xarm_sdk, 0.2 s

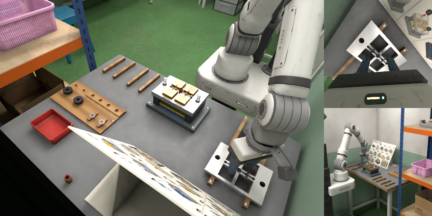R 504 205 46, 0 0 -100, 78 -63 0, 48. Camera 850 153 545, -57 -36 -74, -58 81 6
arm.set_servo_cartesian([503.9, 205.0, 46.1, -180.0, 0.0, 51.2])
arm.set_gripper_position(370)

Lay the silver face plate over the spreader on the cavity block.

arm.set_servo_cartesian([504.2, 205.1, 34.8, -180.0, -0.1, 50.8])
